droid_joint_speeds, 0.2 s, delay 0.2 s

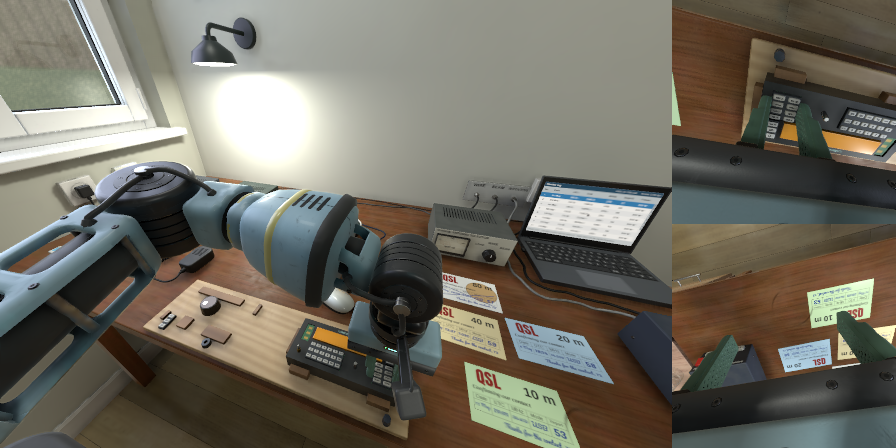R joints 143 68 -81 122 -71 107 -122, 412 -317 193, 0 0 -100, 0 100 0, 110. L joints 135 16 -98 110 -83 83 -88, 429 11 55, 1 1 -100, 0 100 1, 29. Torso joints 265. Base. Camera 241 28 437, 80 26 -53, 31 -95 0

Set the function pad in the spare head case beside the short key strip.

[0.00, 0.00, 0.00, 0.00, 0.00, 0.00, 0.00, 0.00, 0.01, 0.00, 0.01, 0.00, 0.01, 0.01, 0.00, 0.70, 0.000, 0.000, 0.000, 0.00]
